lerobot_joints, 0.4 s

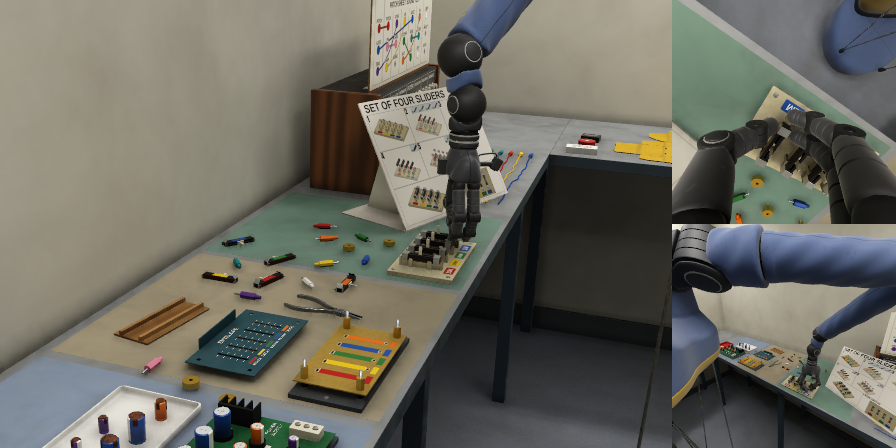R joints 59 93 -103 122 -48 -19 22, 344 -591 893, 2 3 -100, 3 100 3, 12, tips 0 -19 176, 15 13 176, -15 19 178. Torso joints 925. Base. Camera 902 998 1465, -18 -93 -32, -98 18 2
{"j1.pos": 58.9, "j2.pos": 93.5, "j3.pos": -103.5, "j4.pos": 122.3, "j5.pos": -47.9, "j6.pos": -19.3, "j7.pos": 22.1, "grip.pos": 8, "thumb_x.pos": 0.0, "thumb_y.pos": -18.6, "thumb_z.pos": 176.1, "index_x.pos": 15.2, "index_y.pos": 12.8, "index_z.pos": 175.9, "middle_x.pos": -15.2, "middle_y.pos": 19.1, "middle_z.pos": 178.1, "t1.pos": 924.7, "forward.pos": 0.0, "left.pos": 0.0, "turn_left.pos": 0.0}

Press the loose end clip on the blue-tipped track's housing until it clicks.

{"j1.pos": 59.1, "j2.pos": 93.8, "j3.pos": -101.9, "j4.pos": 124.9, "j5.pos": -51.0, "j6.pos": -22.5, "j7.pos": 17.6, "grip.pos": 11, "thumb_x.pos": 0.0, "thumb_y.pos": -20.6, "thumb_z.pos": 176.1, "index_x.pos": 15.2, "index_y.pos": 18.9, "index_z.pos": 178.1, "middle_x.pos": -15.2, "middle_y.pos": 18.9, "middle_z.pos": 178.0, "t1.pos": 924.7, "forward.pos": 0.0, "left.pos": 0.0, "turn_left.pos": 0.0}
